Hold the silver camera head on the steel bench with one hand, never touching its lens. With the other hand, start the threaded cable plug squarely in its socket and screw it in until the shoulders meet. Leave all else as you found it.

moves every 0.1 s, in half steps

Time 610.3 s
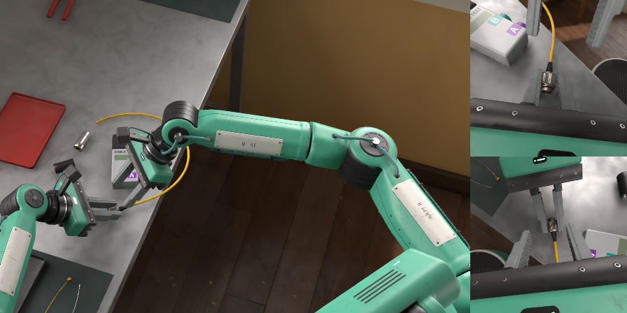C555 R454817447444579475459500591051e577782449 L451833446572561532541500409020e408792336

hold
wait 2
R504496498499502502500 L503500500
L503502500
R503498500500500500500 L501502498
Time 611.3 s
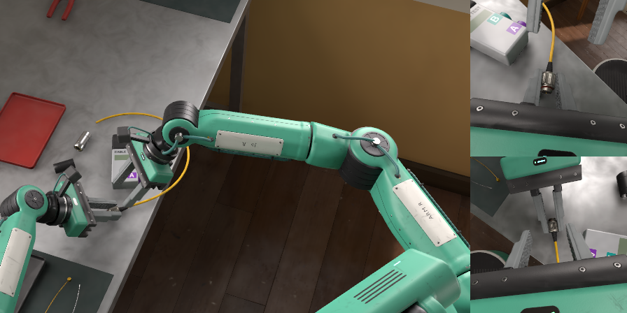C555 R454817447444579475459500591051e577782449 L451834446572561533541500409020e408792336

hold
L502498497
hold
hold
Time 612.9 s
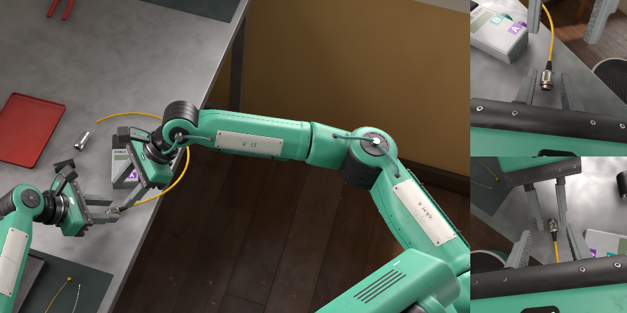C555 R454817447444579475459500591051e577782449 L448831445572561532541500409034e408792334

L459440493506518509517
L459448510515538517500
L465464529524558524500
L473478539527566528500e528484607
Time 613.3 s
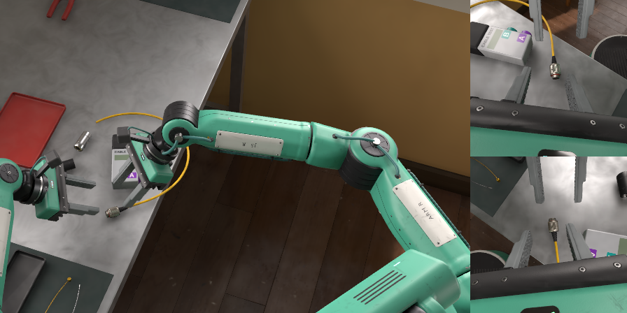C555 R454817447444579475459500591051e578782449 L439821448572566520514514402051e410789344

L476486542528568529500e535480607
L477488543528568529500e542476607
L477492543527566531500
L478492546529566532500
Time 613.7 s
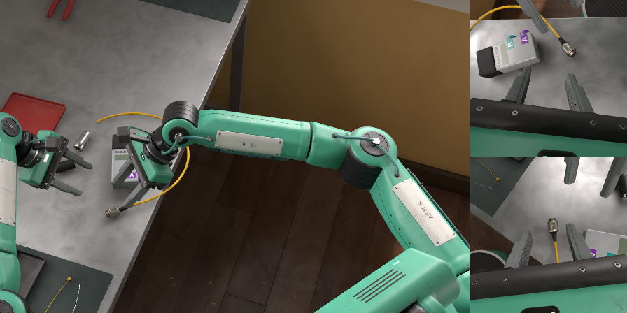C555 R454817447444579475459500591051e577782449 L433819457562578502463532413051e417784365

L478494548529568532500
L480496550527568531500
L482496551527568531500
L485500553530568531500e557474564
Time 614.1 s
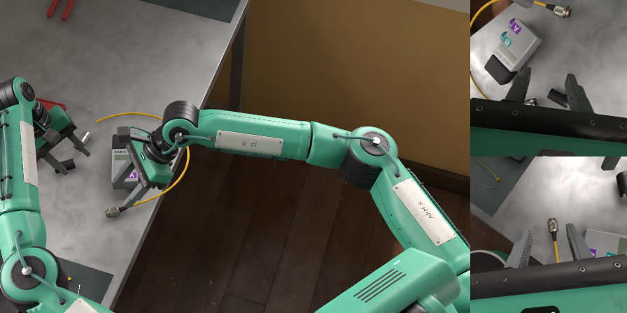C555 R454817447444579475459500591051e578782449 L429818466545589493425534444051e429779382

L488504555530566531500
L492506558529566532500
L498510559529566532500
L503512556527560528500
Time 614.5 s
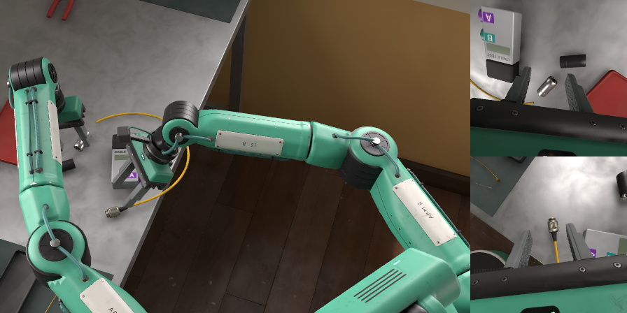C555 R454817447444579475459500591051e577782449 L426820480520598497402520500051e437775391

L503510548523552523500
L504508539518542520500
L503506531516532516500
L503504519511522512500
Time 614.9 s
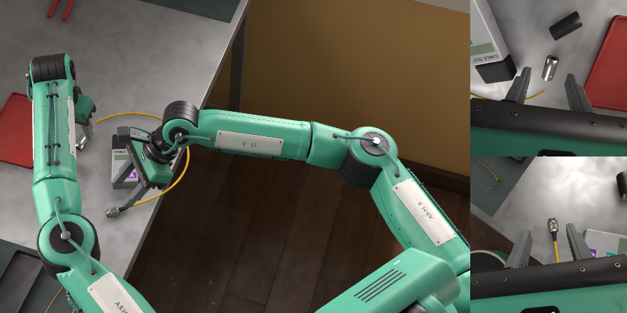C555 R454817447444579475459500591051e577782449 L426822489507600506405505531051e440776394

L504502512507514507500
hold
hold
hold
hold
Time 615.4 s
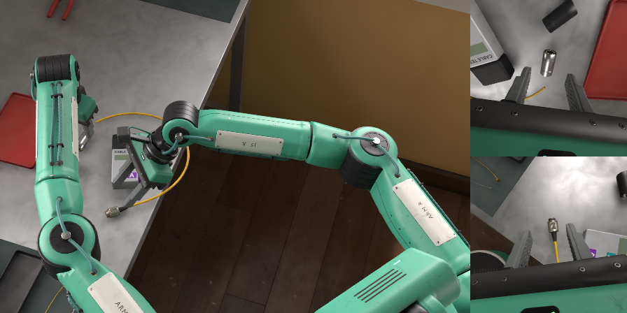C555 R454817447444579475459500591051e577782449 L426822491504599510408500540051e441776394

hold
L503496495
hold
hold
hold
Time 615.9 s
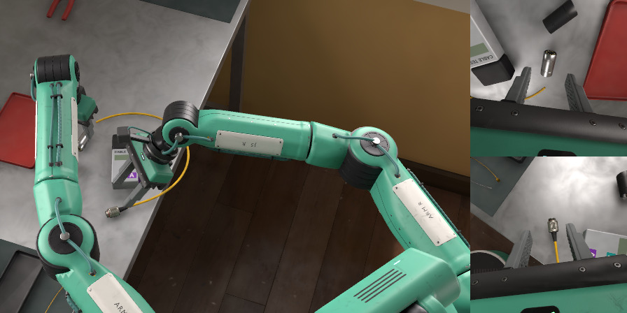C555 R454817447444579475459500591051e577782449 L426822491504599510408500540051e440776394

R500508497500500500497 L504506498500500500497
R495522497500500500496 L504516498500500500496e507504507
R490536498 L503528500
R488542496500502500500 L504534501
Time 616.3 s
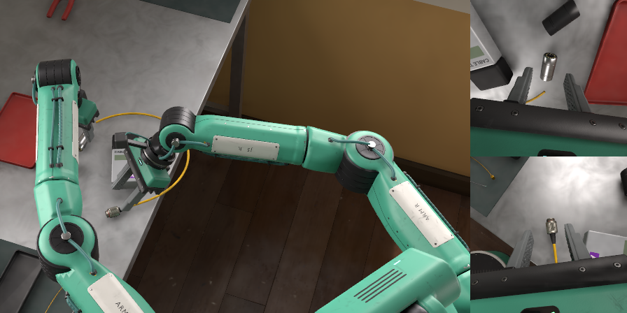C555 R452823447444579475459500591047e576785448 L426827491504599509408500540047e440777394

R486546495 L506536499500502500500
R488544496500502500496 L503532500500502500496
R493534495 L503526500
R496526495 L504520498
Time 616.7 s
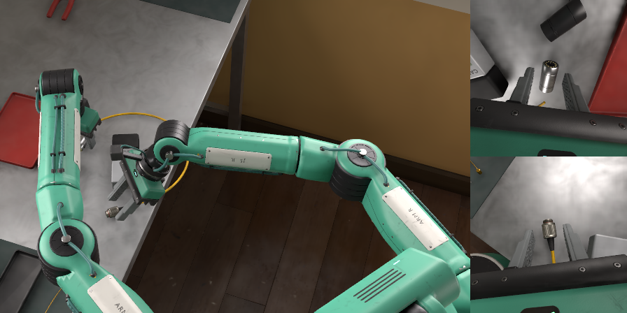C555 R449831446444579475460500592043e573790447 L426834492505599509409500540043e440781394

R500518497 L504512498
R500512497 L502506497
L502502497
R501500498500500500497 L501500498500500500497
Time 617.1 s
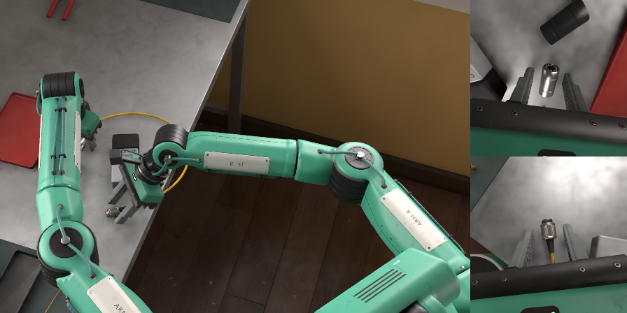C555 R449834446444579475460500592043e573792446 L426836491504599509409500540042e439782394

hold
L504496498
R504496498
hold
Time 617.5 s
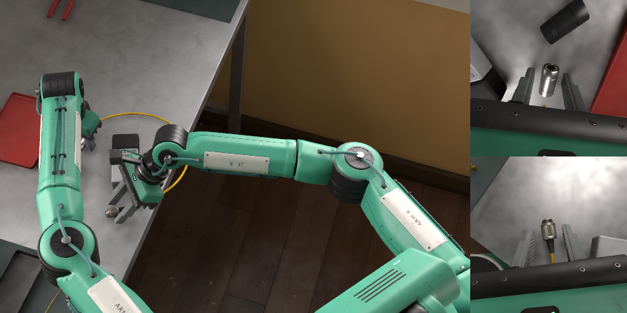C555 R449834446444579475460500592040e572792446 L426836492505599509409501540040e440782394

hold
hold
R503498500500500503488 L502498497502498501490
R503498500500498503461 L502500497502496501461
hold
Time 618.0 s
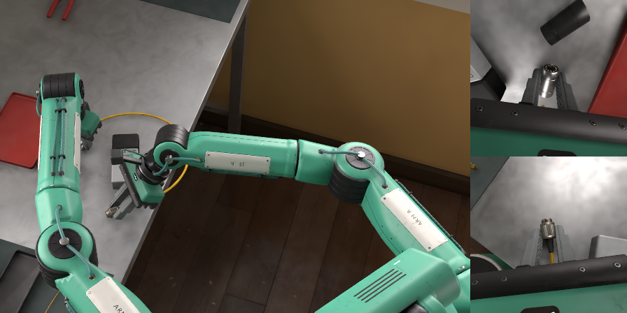C555 R449834446443578475460500592021e573792447 L426836491504599510408500539022e439782393

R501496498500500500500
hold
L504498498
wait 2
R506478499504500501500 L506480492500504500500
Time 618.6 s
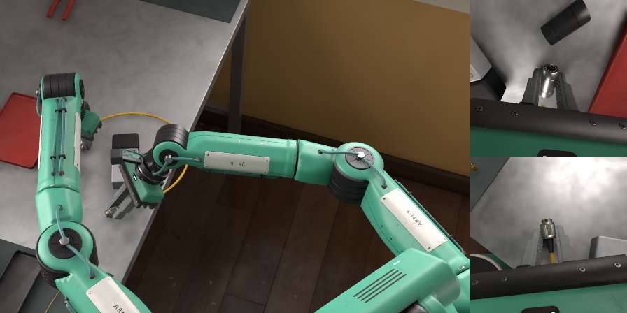C555 R449834446443579475460500592020e573792446 L426836491504599510408500539022e439782394

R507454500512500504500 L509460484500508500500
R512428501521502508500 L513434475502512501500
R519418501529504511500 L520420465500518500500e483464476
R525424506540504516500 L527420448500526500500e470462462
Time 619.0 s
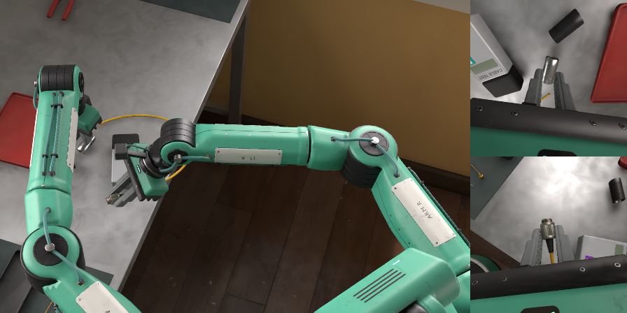C555 R451819447438578491462481591020e578781449 L429822486505599510413499549006e435776388

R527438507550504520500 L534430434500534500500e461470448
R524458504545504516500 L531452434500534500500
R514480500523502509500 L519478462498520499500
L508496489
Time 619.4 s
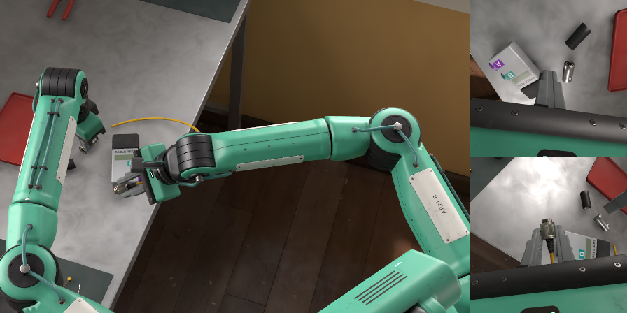C555 R455812448431571511467455583020e586769451 L434814475507599509424499564000e427772378

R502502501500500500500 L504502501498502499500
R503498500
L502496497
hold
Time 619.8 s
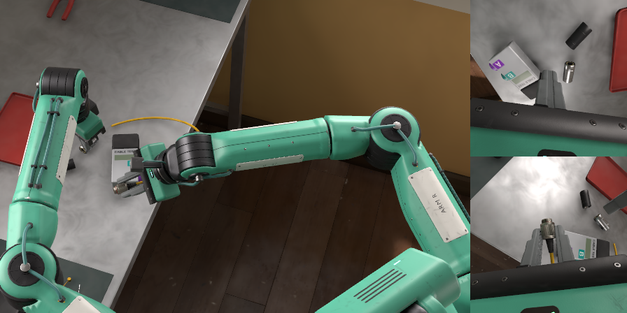C555 R455813448431572511467455583020e586769451 L434814475507599508424500565000e427772378

hold
L502498501500500500540
L499504509500496500540
L495512521500492500540
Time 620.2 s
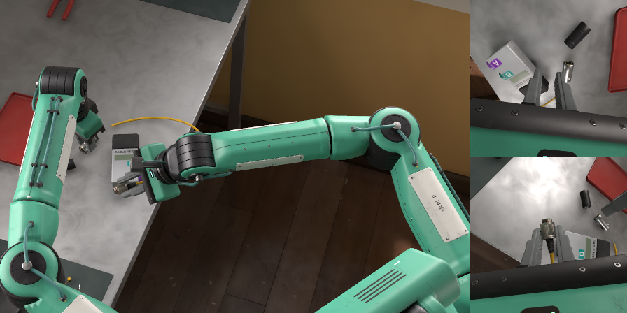C555 R455813448431572511467455583020e586769451 L434815476507599508423500564019e428772379

L492522536500490500527
L491528545500488500500
L488538548499486502500
L489546544500486503500
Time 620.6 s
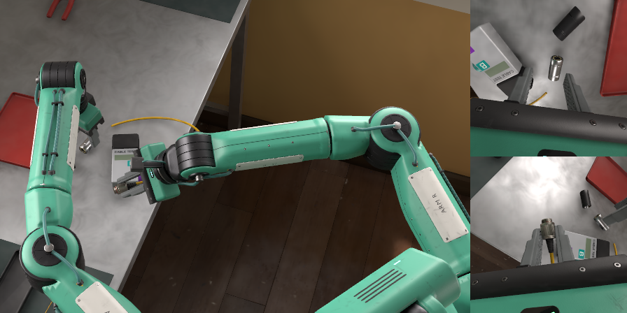C555 R455813448431572511467455583020e586769451 L431823487506599508417501556046e434775388

L494548530502490501500
L498546513
L500540503
L503532500
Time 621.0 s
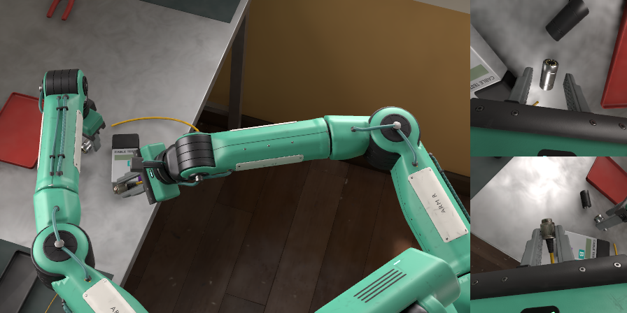C555 R455813448431572511467455583020e586769451 L430832490506599509415500553046e438781392

L503522500e507506507
L503514500e508506510
Le508508510
L504500498
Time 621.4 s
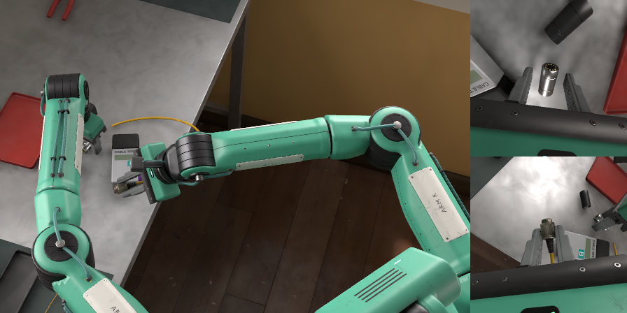C555 R455812448431572511467455583020e586769451 L430836490506599509416500554046e438782392

hold
hold
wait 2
L502498497500498500484
L502498497500496500460
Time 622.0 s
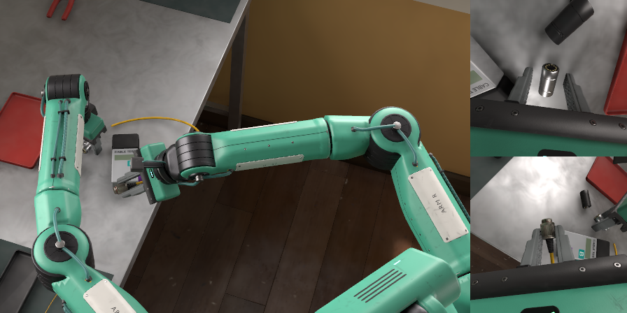C555 R455813448431572511467455583020e586769451 L430836490506599509415500553046e437782392

L504498498499498502462
hold
L503498500500500500500
hold
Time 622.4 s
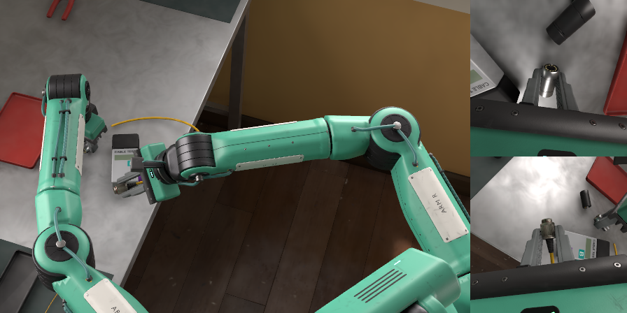C555 R455813448431572511467455583020e586769451 L430836490505599509415500552022e438782392

hold
hold
R506494499506500502500 L504480491500502500500
R508492499511500505500 L509458484500506500500
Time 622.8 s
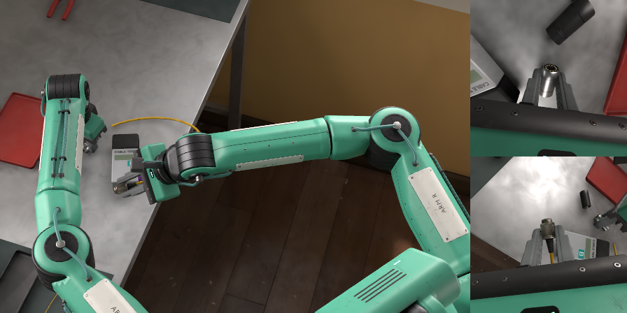C555 R455813448431571512467454582020e586768451 L430835490506599509415500553022e437782392

R513488499519502508500 L512434476500510500500
R516486501523504509500 L515422469500514500500e488462482
R517486504528504509500 L520420453500520500500
R517486504529504511500 L528426439500526500500
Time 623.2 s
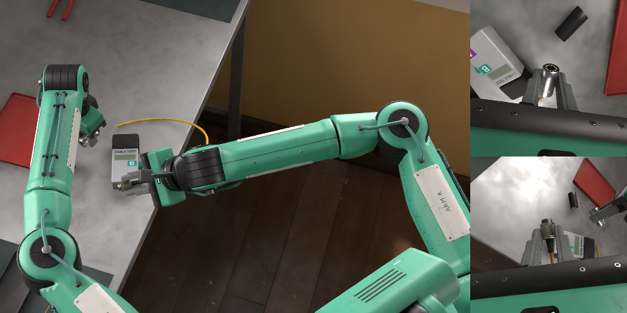C555 R457810449427564524472439574020e589764451 L433820483506599509421500561022e432774385

R518486503529504511500 L534442424500534500500
R518482503529504511500 L536458413500540500500
R518482503531502512500 L538470407497542500500e460492438
R517484500529502511500 L540474408497542500500e465496439
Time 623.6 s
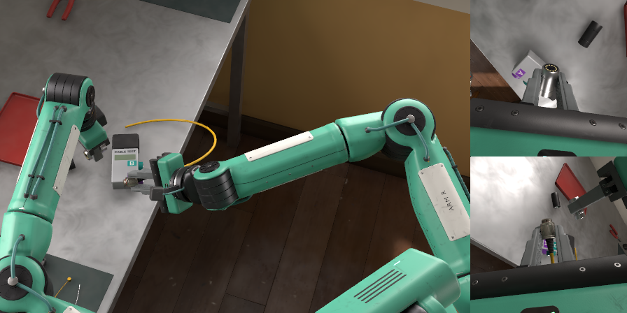C555 R460807450423550539479422559020e592763452 L440811466508599507440499580022e422771371

R517484500526502511500 L538478417498540499500e472496446
R514484500522502510500 L533480425498536499500e478500455
R513488502519502508500e503506502 L525484439498528499500
R510492502515502506500 L520488453498522499500
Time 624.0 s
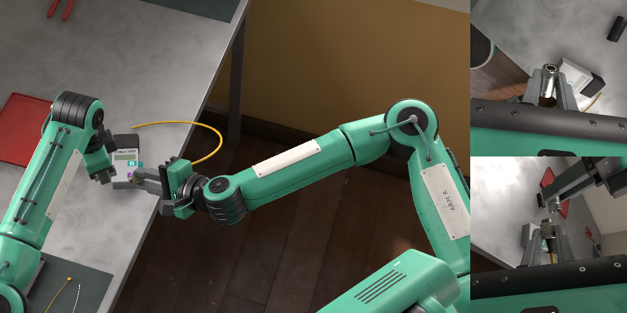C555 R463804450420538548486412545020e594764453 L446807450509599504463499593022e417771360

R507494500510502502500 L516490467500516500500
R506496499506502502500 L512492479500510500500
L508496489
R503498500502500501500
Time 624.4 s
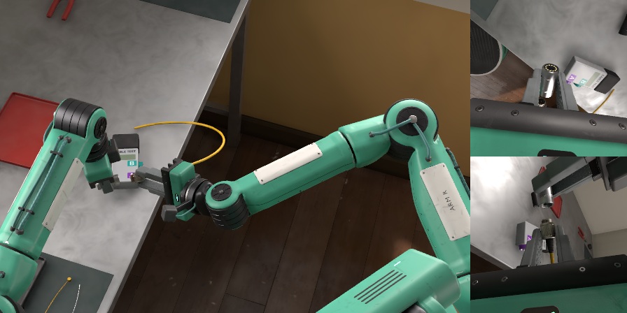C555 R464804450420534550487409541020e594765453 L448805445510599503471500596022e415771357

R503496500
hold
hold
hold
L503496500
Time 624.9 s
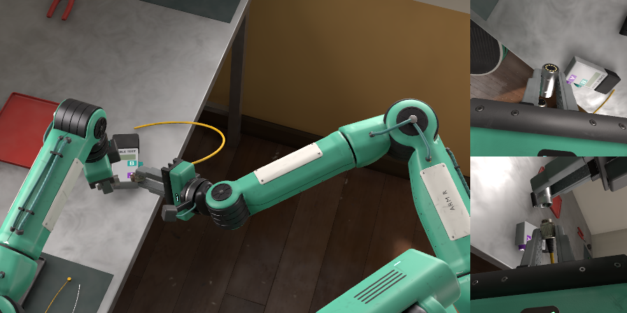C555 R464804450420533550488409540020e594765453 L448806445510599503471500596022e415771357

L502496501
hold
hold
hold
R494498498
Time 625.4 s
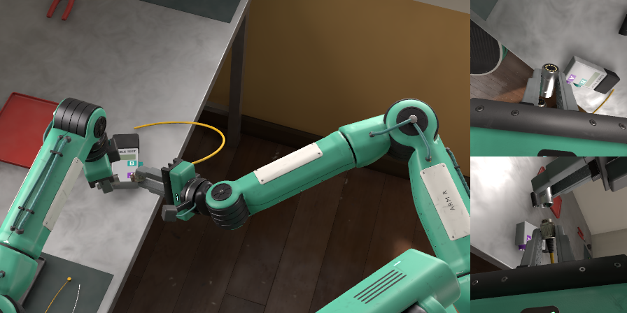C555 R464804451420533550488409540020e594765453 L448805445510599503471500596022e416771357

R487498498
R485498497
R488496496
R488496496
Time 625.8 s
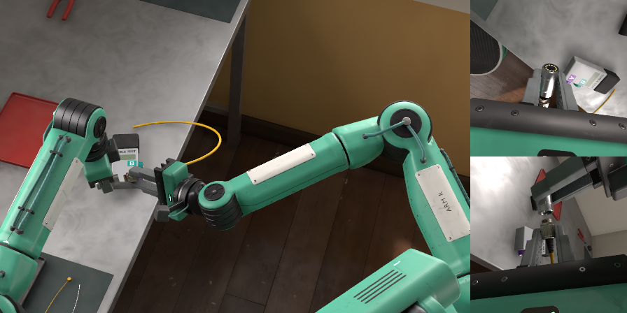C555 R460804450420533550487409540020e591765452 L448806445510599503471500596022e416771357

R491498496
R493498495
R497496498
R497496498
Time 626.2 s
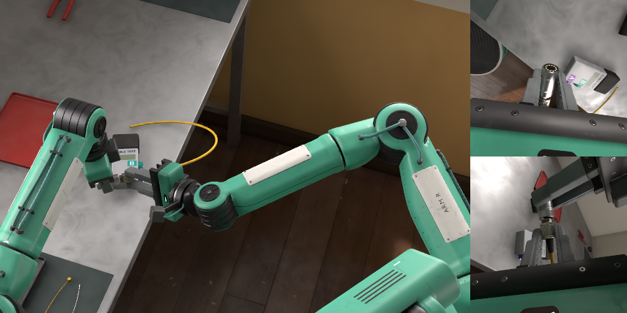C555 R458804450420533550488409540020e589765452 L448806445510599503471500596022e416771357

hold
R500498497
hold
hold
hold
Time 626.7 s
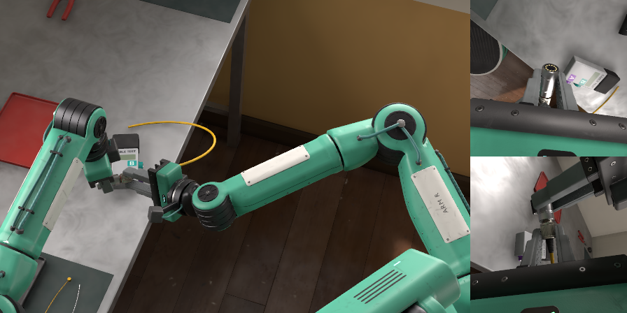C555 R458804450420533550488409540020e588766451 L448806445510599503471500596022e416771357

hold
R502498497491500499500
R502498497482500495500e500488497
R503498500470500491500
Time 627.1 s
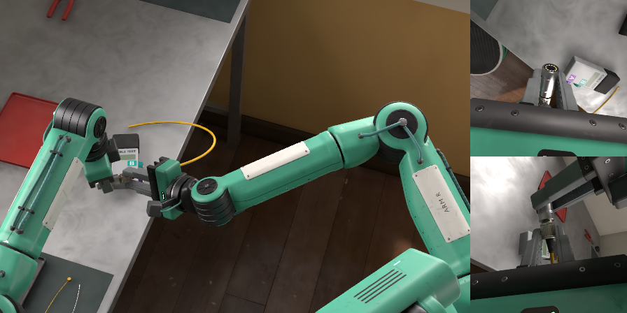C555 R457804450421540547485414548020e589764451 L448806445510599503471500596022e415771357

R504498498461500490500
R503500500451500486500
R503500500444500483500
R503498500437500483500
